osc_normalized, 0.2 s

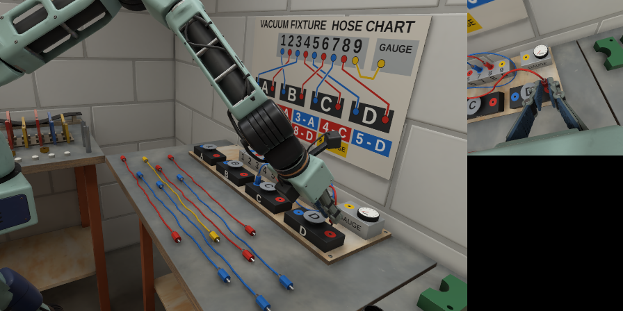R 557 -437 949, 67 -14 -73, -20 -98 0, 14. Base. Camera -4 -705 1287, 66 66 -36, 72 -69 6

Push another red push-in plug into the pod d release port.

[0.002, -0.007, -0.042, 0.004, -0.011, 0.005, 0.99, 0.000, 0.000, 0.000]
